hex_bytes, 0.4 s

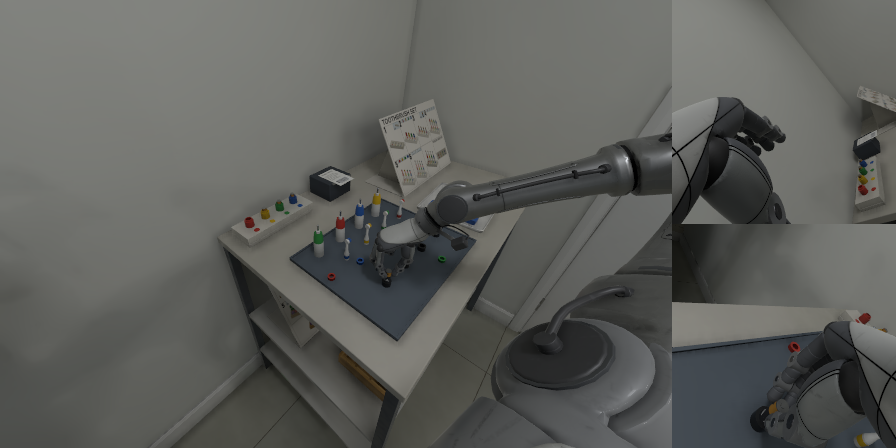R 129 493 458, -4 100 -1, -100 -4 9, 9, tips 16 36 135, 26 61 136, 7 61 136, -11 43 71. L -461 180 223, 21 75 62, -29 66 -70, 104, tips 9 10 133, 25 -112 135, 6 -113 135, -11 -113 131. Base. Head -32 37. Camera 549, 0 61 80, 100 0 0

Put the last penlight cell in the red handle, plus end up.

80880D689800800800FFF80B8767DD7F67C47F17F48077F47FF8047E2800800800800800800000800800800800800800800800800800800800800800800800800
